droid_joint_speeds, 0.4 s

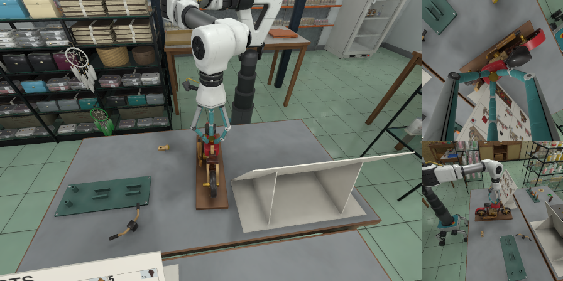R joints 94 39 -98 66 95 -85 -84, 708 -355 982, 0 0 -100, -35 94 0, 18, tips 0 -14 199, 14 9 199, -14 8 199. Torso joints 400. Base. Camera 1154 -423 1411, -71 11 -69, 15 99 0

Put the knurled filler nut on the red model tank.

[0.04, 0.02, -0.04, 0.04, 0.02, 0.02, 2.10, 0.98, 0.000, 0.000, 0.000, 0.000, 0.000, 0.000, 0.000, 0.000, 0.000, -0.006, 0.000, 0.000, 0.000]
